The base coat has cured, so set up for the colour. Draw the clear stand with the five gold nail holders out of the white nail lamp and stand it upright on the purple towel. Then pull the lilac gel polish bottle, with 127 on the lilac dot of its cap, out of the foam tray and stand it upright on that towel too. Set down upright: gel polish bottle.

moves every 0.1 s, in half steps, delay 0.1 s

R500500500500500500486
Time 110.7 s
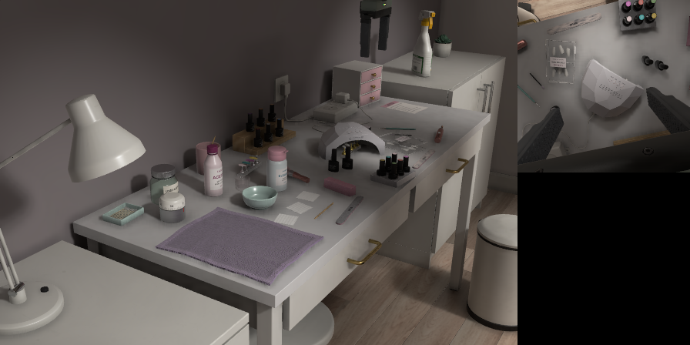C522 R585599724500600500443500418110e596532701

R498500499502502501500
R495500496501506503472
R490500489502512505500
R484498483506520507460
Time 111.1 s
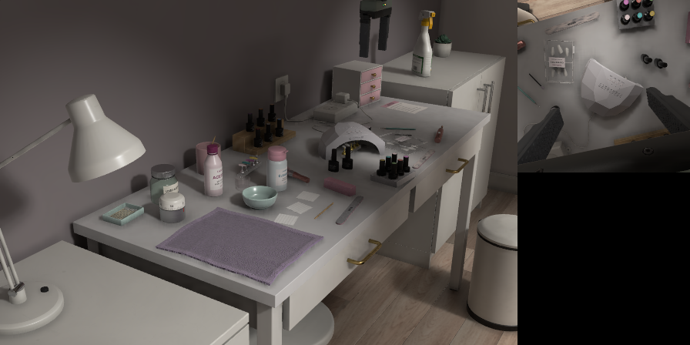C522 R585599723499600501441500419105e596532701

R478498481509526509479
R477498478508528511485
R475496477508530511500
R474496476509530509486
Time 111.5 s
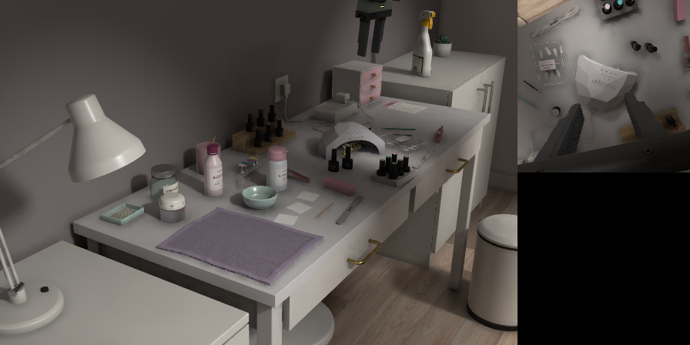C522 R580599719493600507427500432055e597532693

R472494476512530508500
R474494476512532508492
R474494476512532508500
R473492478512530508500
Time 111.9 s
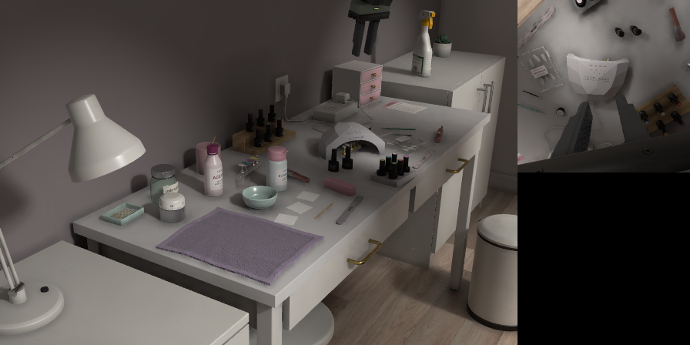C522 R574598714490598518413500451033e594532682

R473492478511528505500
R476492480509526504500
R479494483509520504500
R487496490505514503500
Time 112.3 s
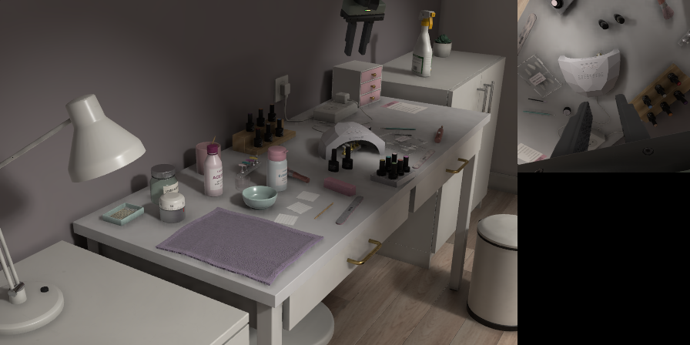C522 R569596710491596527405500469033e590532672

R492498494504508502500
hold
hold
hold
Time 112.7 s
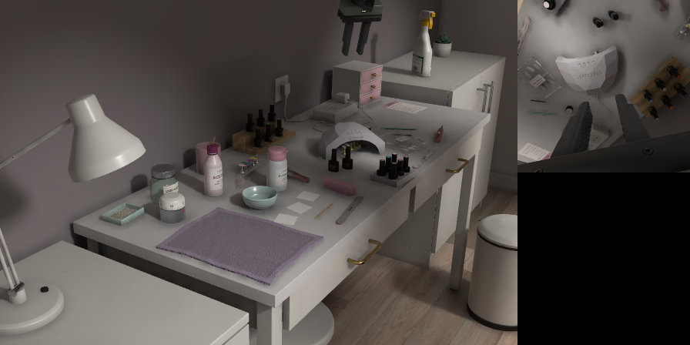C522 R567596708492595530403500474033e588532668

R500502500
R500508500
R500516500e498516499
R500524500e498524499
R500532500e498532499
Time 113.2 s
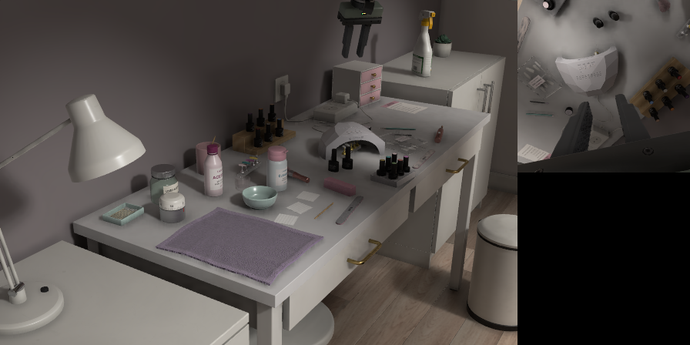C522 R567598708492595530403500474033e588534668

R500540500e500540500
R500546500e499544502
R500552500e497546505
R501560498e496546509
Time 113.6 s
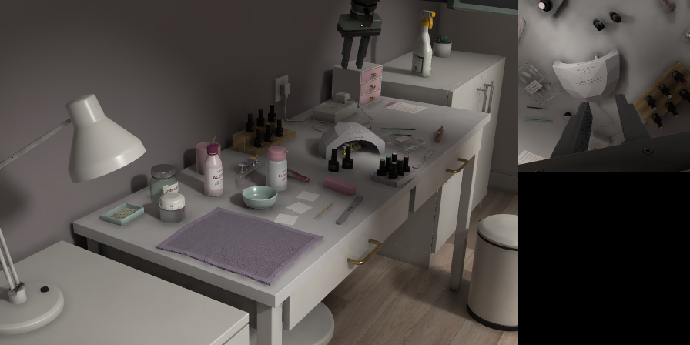C522 R567607708492595530403500474033e588542668

R502558501e497544507
R502554501e499544502
R500556500e497544501
R500554500e497544501
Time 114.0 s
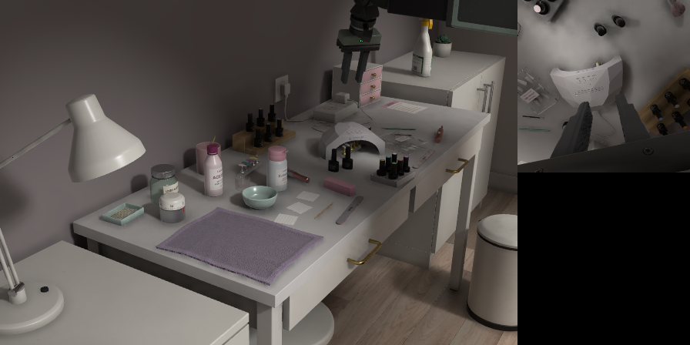C522 R567617708492595529403500474033e588552669

R500554500e497544501
R500554500e497546501
R500554500e497544501
R500554500e497544501
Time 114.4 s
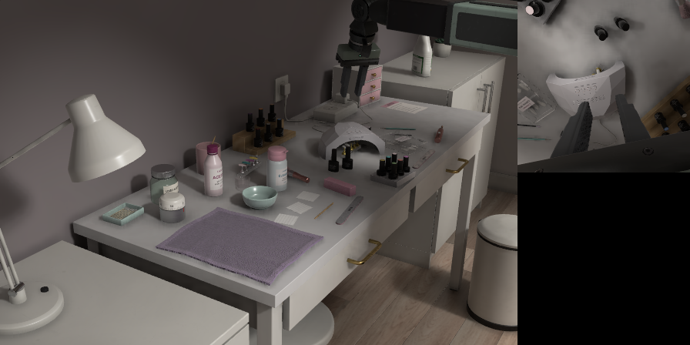C522 R567627708492595529403500474033e587562669

R500554500e497544501
R500556500e496544503
R500556500e496546503
R500556500e499544502
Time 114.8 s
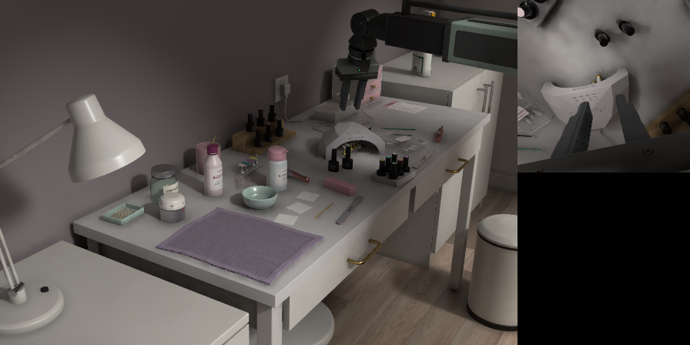C522 R567637708492595529403500474033e587572669

R500556500e497546501
R500554500e497544501
R500556500e499544502
R500554500e499544502
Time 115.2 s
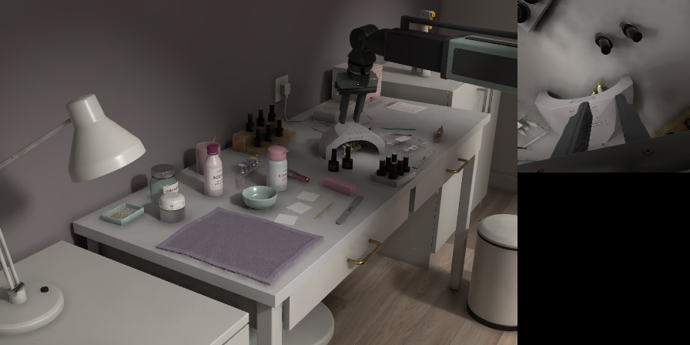C522 R567647708492595529403500474033e587582669

R500556500e499544502
R500556500e497546501
R500554500e497544501
R500554500e499544502
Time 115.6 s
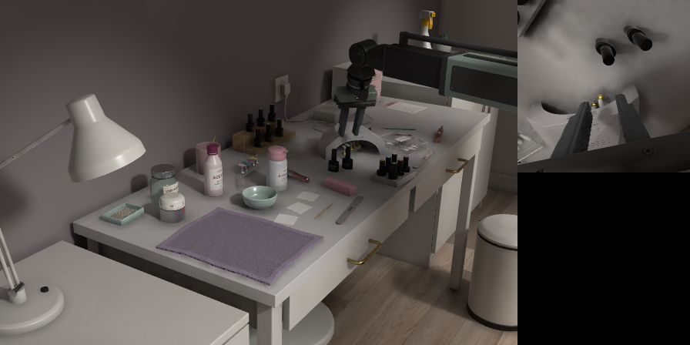C522 R567657708492596529403500474033e587592669

R500556500e499544502
R500556500e498544504
R500554500e500544500
R500548500e500546496
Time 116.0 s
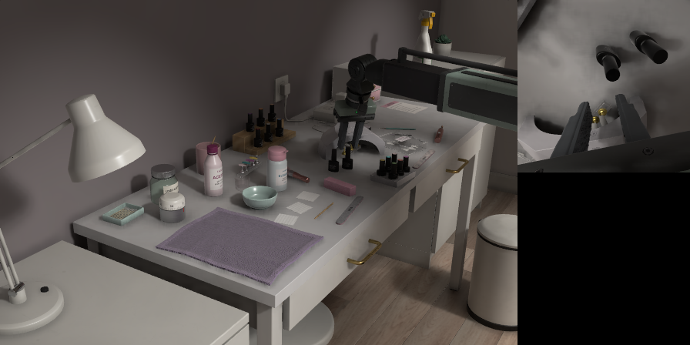C522 R567667708492596529403500474033e587602669

R500538500e501542494
R501528498e500530496
R501516498e500516500
hold
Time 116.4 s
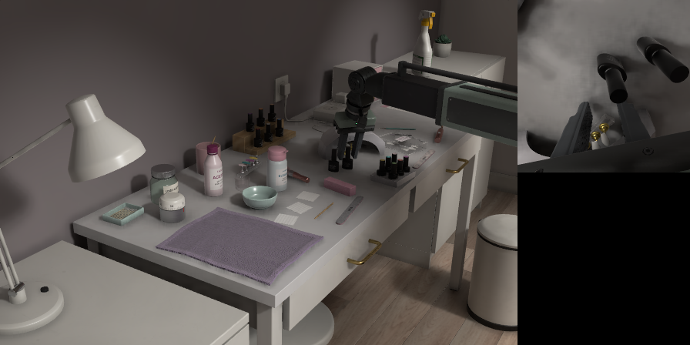C522 R567675708492595530403500474033e588611668

hold
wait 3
R500502500
hold
R500502500
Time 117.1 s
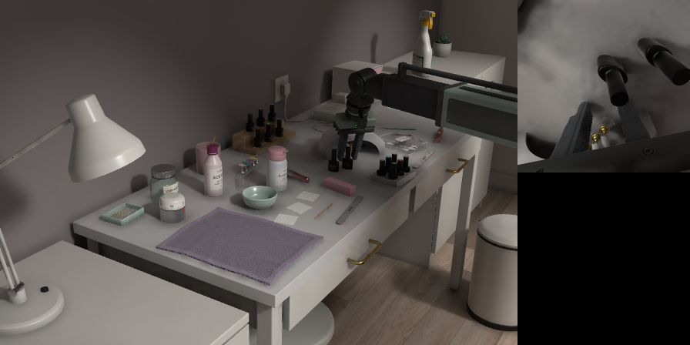C522 R567675708492595530403500474033e588611668

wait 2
R500506509495500497500
R500508520490500498500
R500508524488500497500
R501506522488500497500
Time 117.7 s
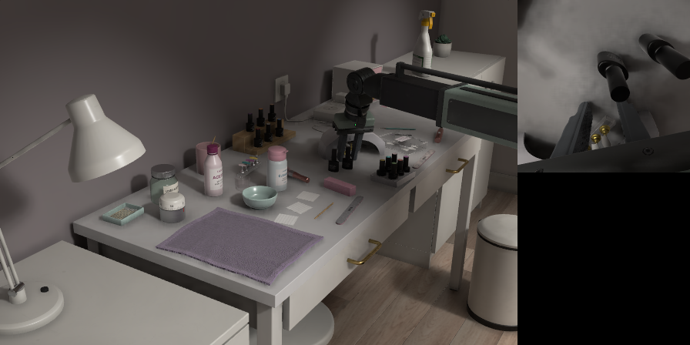C522 R567676710493596527403500474033e587612672

R498504519
R499500515
R499500513500500500500
R499500511
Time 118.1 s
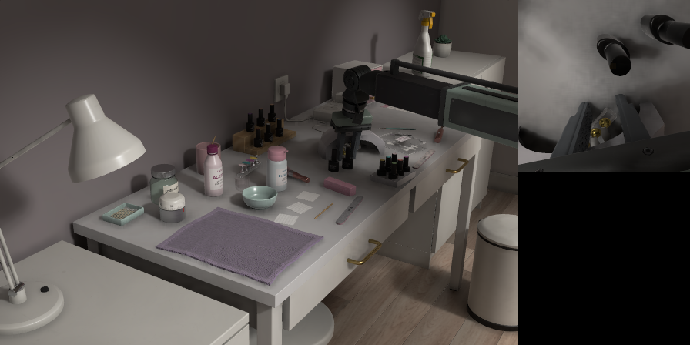C522 R567677714494597521403500474033e585612679

R498500508
R502500505
R505500504
R507500503500502500500
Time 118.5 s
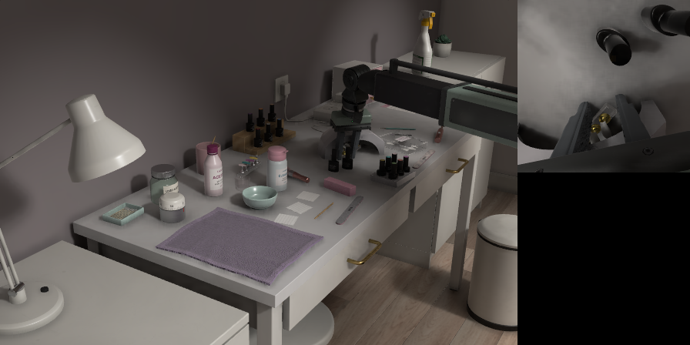C522 R567677716494598521403500474033e585612681

R510500502500504500500
R513500501500508500500
R517500501500512500500
R519500502500516500500
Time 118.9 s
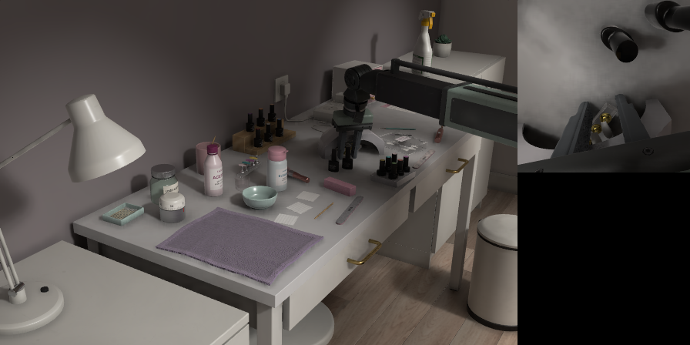C522 R569677716494598521403499477032e586612681

R522500501501518498500
R524500500501518498500
R522500499500518500500
R522500501500518500500
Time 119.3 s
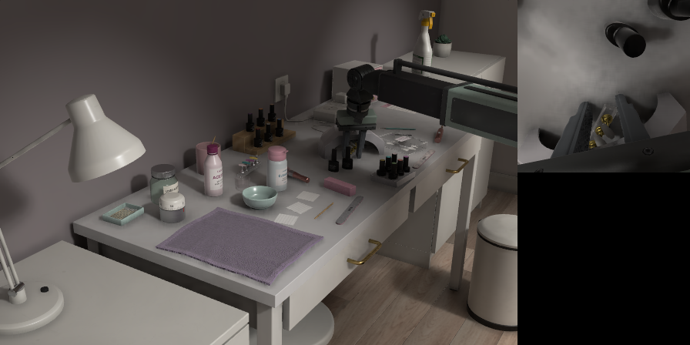C522 R573677716498597522401500489033e588612681

R521500503498516499500
R521500503498514499500
R518500504500510500500
R515500505500506500500
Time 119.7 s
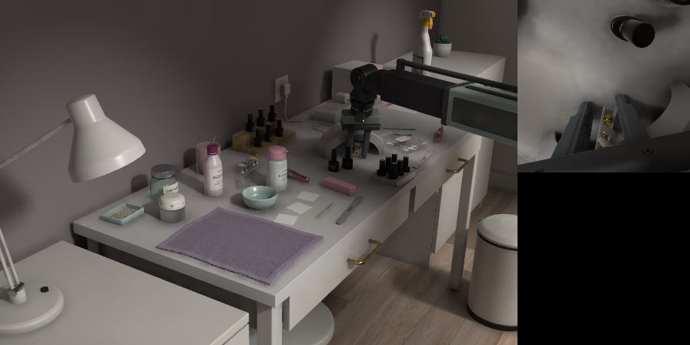C522 R576677717500598522400500501032e590612681

hold
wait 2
R502500501500500500494
hold
R502500501500500500494
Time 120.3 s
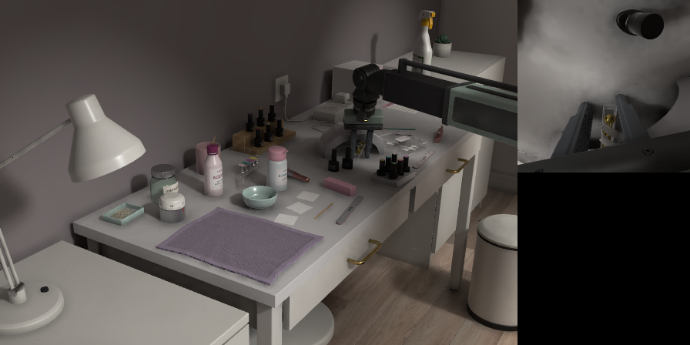C522 R578677717501598521400500504032e591612682

hold
R497500501502500501494
hold
R496500500500500500494
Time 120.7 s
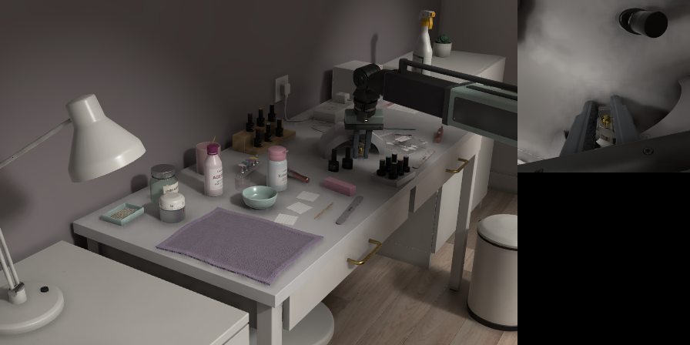C522 R579677717501598522400500504021e591612681

hold
R496500500500500500494
hold
R498500499502500501494
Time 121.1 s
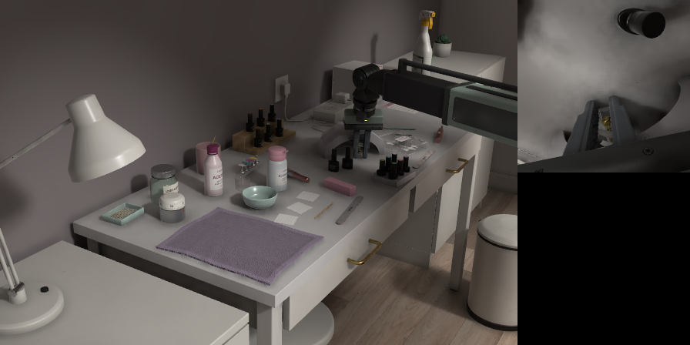C522 R579677717501598522400500504017e591612681

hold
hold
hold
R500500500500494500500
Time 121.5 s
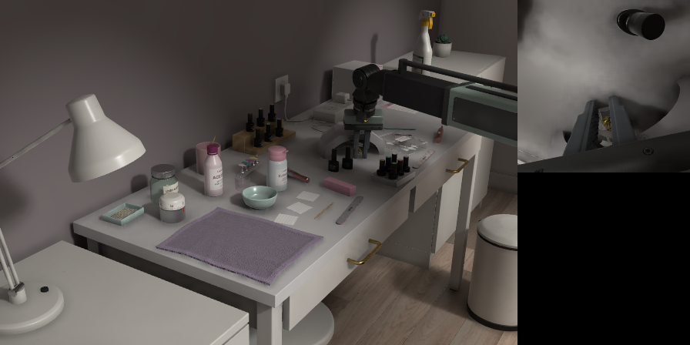C522 R578677717501597522400500504016e591612681

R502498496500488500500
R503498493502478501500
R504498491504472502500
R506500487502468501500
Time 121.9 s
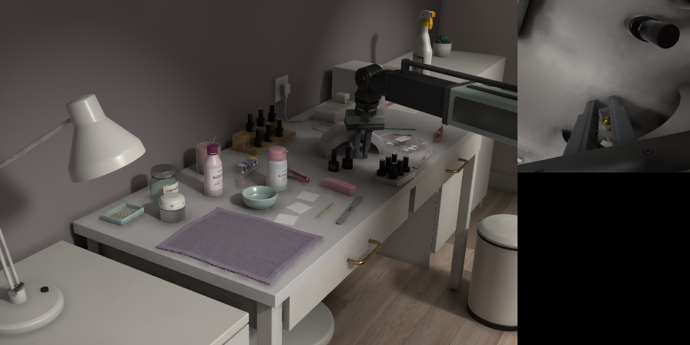C522 R579677716498597523400500492017e593612680

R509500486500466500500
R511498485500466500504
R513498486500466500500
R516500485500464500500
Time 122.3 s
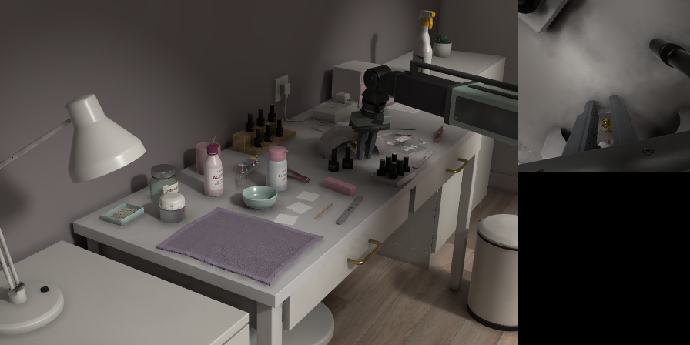C522 R581677713492597522405500468018e598612677

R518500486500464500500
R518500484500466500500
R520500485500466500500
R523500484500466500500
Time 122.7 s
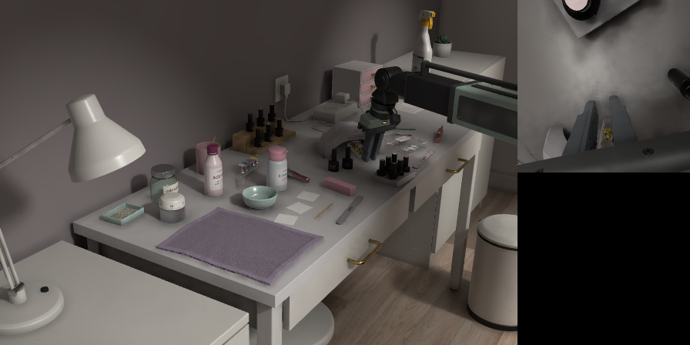C522 R584677710487597520417500445018e605612675

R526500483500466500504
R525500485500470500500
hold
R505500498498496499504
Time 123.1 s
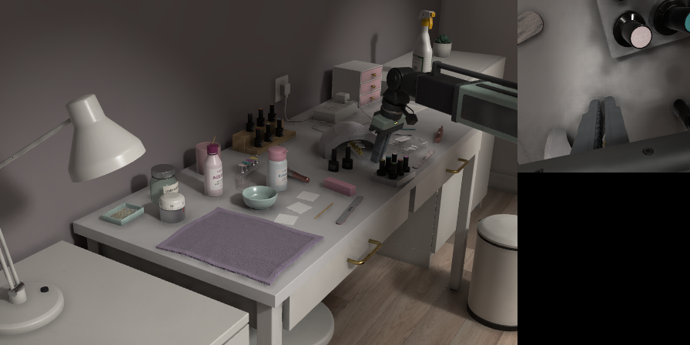C522 R590677707482597516431500427006e612612674

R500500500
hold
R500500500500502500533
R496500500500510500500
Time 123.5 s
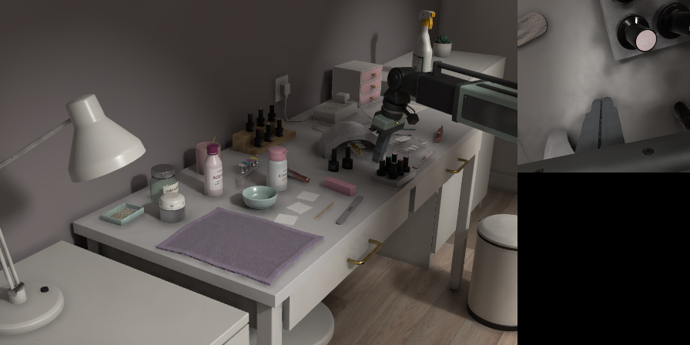C522 R590677707483597516432499427000e613612674

R490500502500518500500
R486500502500526500500
R483500503500532500500
R483500503500534500500
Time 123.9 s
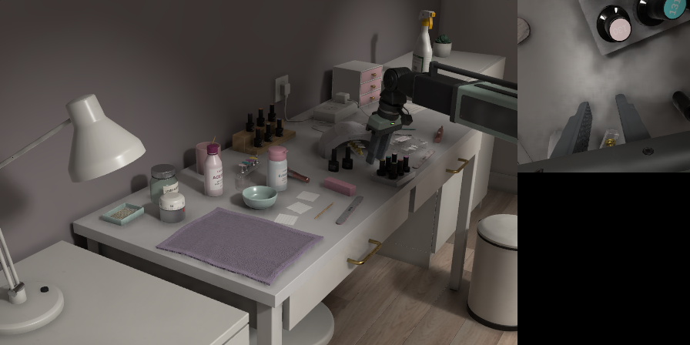C522 R587677707485597518421499438034e610612673

R483500503500534500500
R483500503500536500500
R484500501500534500500
R487500500501528498500
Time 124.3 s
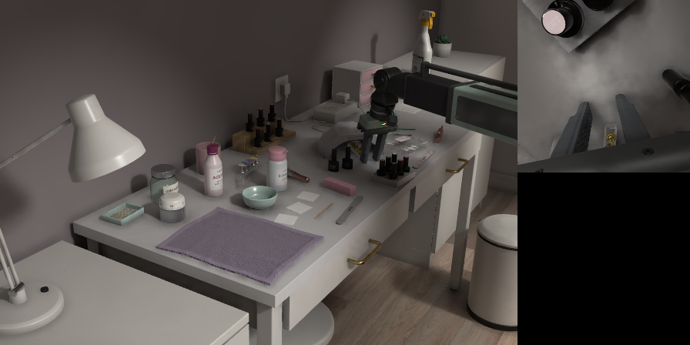C522 R584677708490597521408500460034e604612672

R488500501500520500500
R495500502500512500500
hold
hold
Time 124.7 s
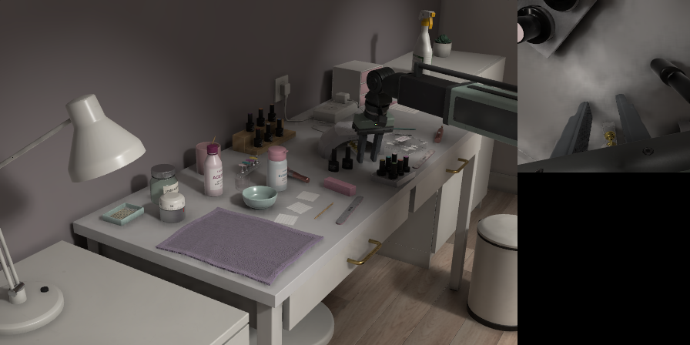C522 R582677708494597522404500473034e599612672

R494502513496506498500
R490502526494512499500
R490502535496510500500
R494502532498504499500
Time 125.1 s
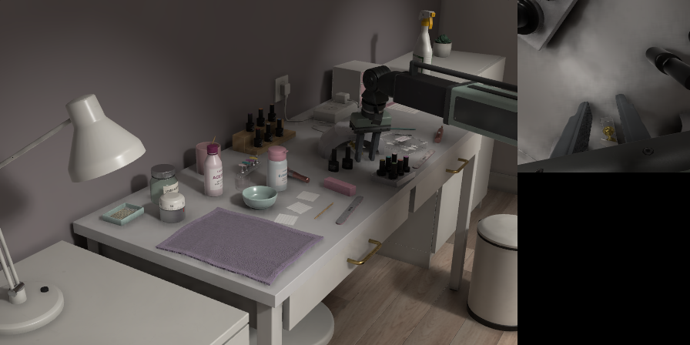C522 R581677711495598520402500478034e597612676

R494502526500502500500
hold
R499502502500500500500
hold
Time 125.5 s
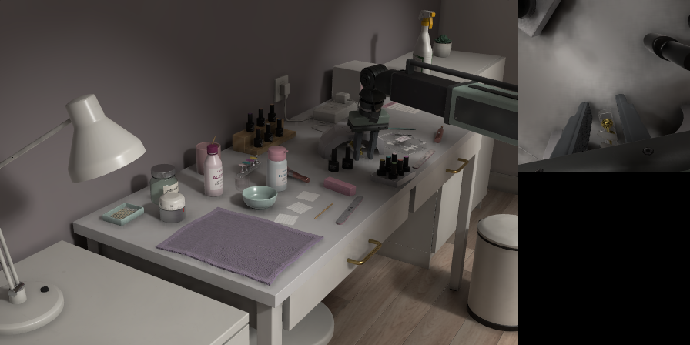C522 R580677714496598519402500479034e596612680

hold
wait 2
R499500502505500503500
R501498503508500502500
R499498506
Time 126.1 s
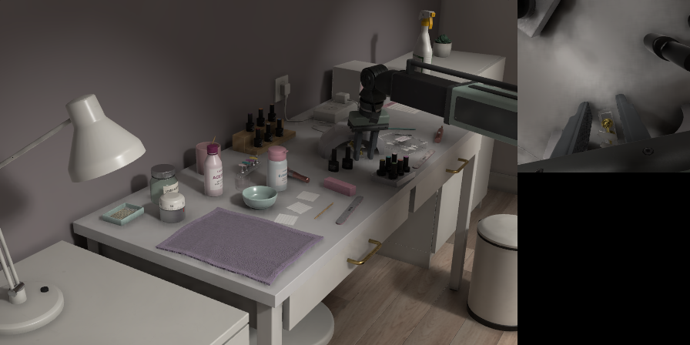C522 R580677714496598521402500479034e596612679

R499498506504500502500
R500498504
hold
hold
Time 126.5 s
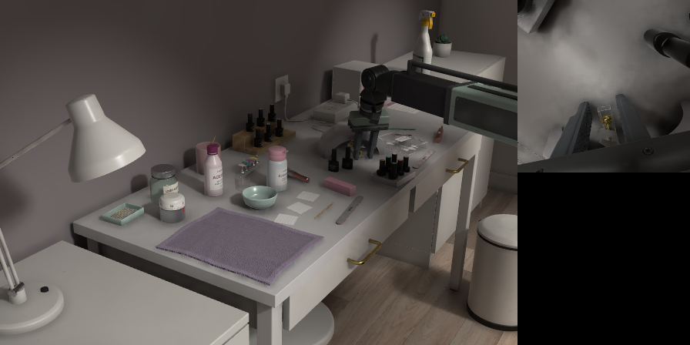C522 R580677715495597523402500479034e596612678

R500500500500500500494
hold
R500500500500500500494
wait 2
R500500500500500500494
hold
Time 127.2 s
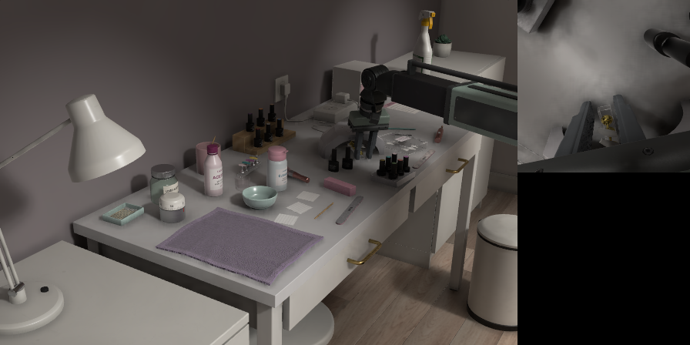C522 R580677715495597523402500479028e596612678

R500500500500500500494
hold
R500500500500500500494
hold
R500500500500500500494
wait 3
R503498495500494500500
